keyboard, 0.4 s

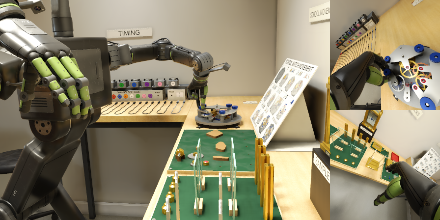R -178 90 472, 0 100 0, 93 0 -36, 96, tips 15 -12 123, 21 106 124, 4 106 125, -13 107 122, -28 104 102. L 146 278 1313, 1 100 0, 12 0 -99, 19, tips 15 -29 125, 24 -63 126, 7 -63 126, -10 -40 66, -22 -39 60. Base. Camera 344, -1 21 98, 100 5 0

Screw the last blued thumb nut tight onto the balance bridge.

L> e29 x17 thumb 1 -8 -3 index -1 3 -1 middle -1 3 -2 ring 0 0 -3 little 1 0 -2
